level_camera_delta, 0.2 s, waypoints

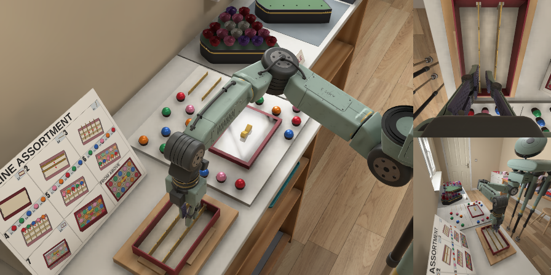R -47 1092 713, 0 100 0, -85 0 53, 14. Base. Camera 1183, 0 75 66, 100 0 0

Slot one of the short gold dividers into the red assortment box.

R510490540500499500500 B500500500
